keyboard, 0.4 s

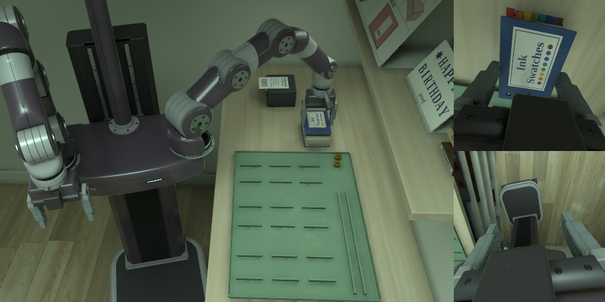R -383 813 655, 0 100 0, -98 0 -18, 94. L 291 1048 1258, 0 100 0, 100 0 -3, 89. Base. Camera 1122, -2 69 73, 100 3 0

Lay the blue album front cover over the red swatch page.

L> f8 x3
